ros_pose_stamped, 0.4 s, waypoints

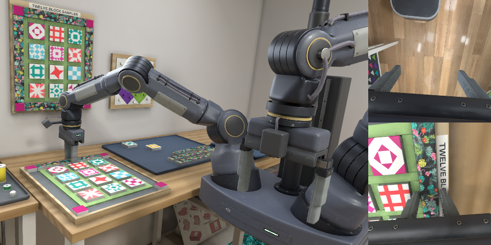R 381 -666 34, 0 0 -100, 3 -100 0, 39. L 415 163 229, 0 0 -100, 0 100 0, 110. Base. Camera 829 351 421, -70 -69 -19, -71 70 9
right_pose: {position: {x: 0.3806, y: -0.6656, z: 0.0344}, orientation: {x: -1.000, y: -0.014, z: 0.001, w: 0.000}}
right_gripper: {position: 0.0390}
left_pose: {position: {x: 0.4147, y: 0.1626, z: 0.2289}, orientation: {x: 0.000, y: -1.000, z: 0.000, w: 0.001}}
left_gripper: {position: 0.1100}
base: {forward: 0.0000, left: 0.0000, turn_left: 0.000}

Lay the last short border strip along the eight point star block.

right_pose: {position: {x: 0.3546, y: -0.6609, z: 0.0599}, orientation: {x: -1.000, y: -0.014, z: 0.001, w: 0.000}}
left_pose: {position: {x: 0.4147, y: 0.1626, z: 0.2288}, orientation: {x: 0.000, y: -1.000, z: 0.000, w: 0.001}}
